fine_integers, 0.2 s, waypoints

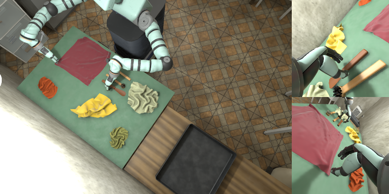R 691 -163 76, 0 0 -100, 14 99 0, 40, tips 13 13 104, 18 65 105, 4 66 105. L 616 245 41, 0 0 -100, -100 -4 0, 36, tips 12 -15 105, 17 -64 105, 3 -63 105. Base. Camera 797 667 1245, -20 -15 -97, -57 82 -1
69057,-16349,7628,-2230,-31332,53,4018,1287,1269,10428,1760,6541,10517,359,6555,10512,61571,24518,4059,22579,-21763,7,3615,1243,-1481,10453,1723,-6363,10524,334,-6348,10509,0,0,0

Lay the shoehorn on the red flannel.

69097,-16346,7567,-2042,-31371,-29,4011,1271,1178,10430,1762,6515,10536,344,6529,10529,61571,24518,2259,22538,-21847,26,3677,1271,-1471,10461,1722,-6406,10560,317,-6363,10524,-2,-2,0
